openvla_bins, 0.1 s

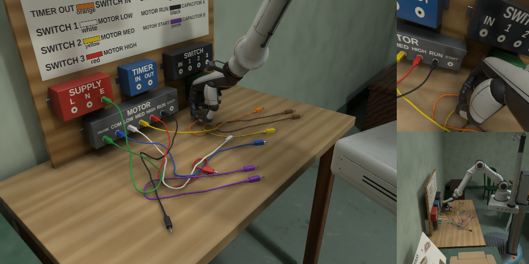R 0 -36 1085, -21 92 33, -53 -39 75, 0, tips 25 56 155, 27 72 157, 9 63 89, -14 60 80, -31 59 72. Base. Camera 497, -4 -88 -48

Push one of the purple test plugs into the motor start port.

140 126 121 128 122 125 0 128 128 128 128 128 128 128 128 128 128 128 128 128 128 128 128 128 128
